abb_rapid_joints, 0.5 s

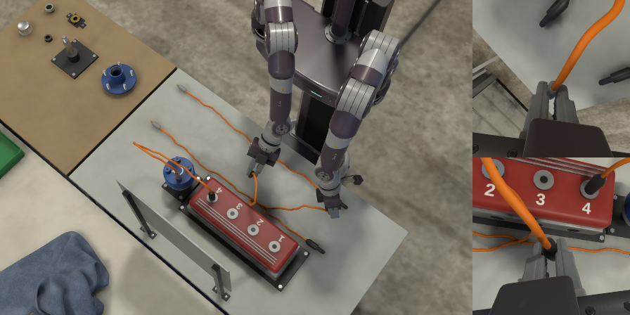R joints -43 20 67 70 -92 23 109, 445 46 198, 55 -3 -83, 29 -93 23, 15. L joints 12 16 64 87 -85 20 20, 381 337 181, 11 37 -92, -75 -58 -32, 11. Torso joints 892. Base. Camera 989 453 1852, -31 -27 -91, -64 77 -1
T_ROB_R: MoveAbsJ [-42.7,20.2,66.6,69.6,-92.3,23.4,109.0], vmax, fine, tool0;
T_ROB_R: g_MoveTo 14.7;
T_ROB_L: MoveAbsJ [12.1,15.8,63.7,87.3,-85.2,20.1,20.5], vmax, fine, tool0;
T_ROB_L: g_MoveTo 11.2;
Set_torso [892.0];
Set_base [0.0,0.0,0.0];

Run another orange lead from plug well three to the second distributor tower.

T_ROB_R: MoveAbsJ [-35.8,31.1,73.8,40.7,-100.9,20.3,125.5], vmax, fine, tool0;
T_ROB_R: g_MoveTo 0.0;
T_ROB_L: MoveAbsJ [19.4,9.1,64.8,88.2,-86.7,11.0,21.1], vmax, fine, tool0;
T_ROB_L: g_MoveTo 0.3;
